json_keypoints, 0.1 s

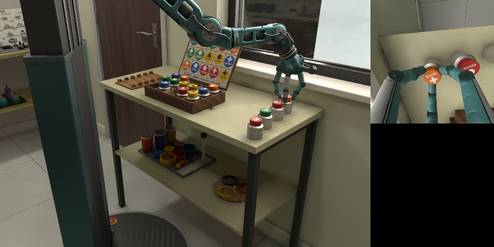R 625 187 56, 0 0 -100, -99 -12 0, 34, tips 0 -25 153, 22 13 154, -22 13 153. Base. Camera 233 -998 498, 1 91 -42, 100 -2 -1
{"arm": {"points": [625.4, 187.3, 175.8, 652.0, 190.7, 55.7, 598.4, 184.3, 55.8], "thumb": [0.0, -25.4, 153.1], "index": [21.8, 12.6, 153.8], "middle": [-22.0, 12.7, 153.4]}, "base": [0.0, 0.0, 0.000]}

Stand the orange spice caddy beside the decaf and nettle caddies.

{"arm": {"points": [625.4, 187.4, 177.6, 643.9, 189.8, 57.6, 606.6, 185.3, 57.7], "thumb": [0.0, -17.4, 149.1], "index": [9.8, 5.6, 147.8], "middle": [-10.0, 5.7, 147.4]}}
